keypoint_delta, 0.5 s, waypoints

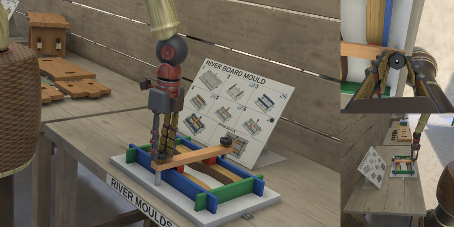R 26 501 1154, 0 100 0, -64 0 -77, 37. Base. Camera 1464, 3 32 95, 99 -10 0

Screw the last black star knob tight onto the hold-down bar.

R502499498508501444492501553 B500500500
